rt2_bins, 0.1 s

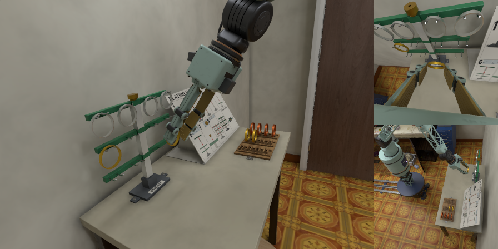R 944 -128 194, 52 23 -82, -1 -96 -27, 59. Camera 622 303 404, 53 -78 -33, -84 -53 -10

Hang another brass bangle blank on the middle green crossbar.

0 135 145 131 132 129 128 183
